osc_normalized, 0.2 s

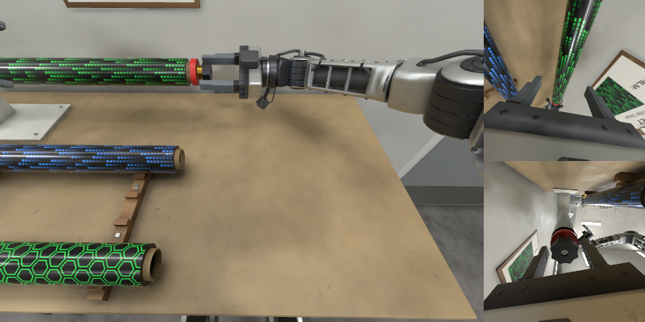R 566 79 150, 0 100 0, -96 1 -29, 63. L 480 413 227, 65 -44 -61, 68 -2 74, 84. Base. Head 0 51. Camera 116 0 388, 63 0 -78, 0 -100 0

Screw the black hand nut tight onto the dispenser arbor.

[-0.001, 0.000, 0.003, -0.008, -0.626, 0.001, -0.14, 0.000, 0.000, 0.000, 0.000, 0.000, 0.000, -0.52, 0.000, 0.000, 0.000, 0.000, 0.000]
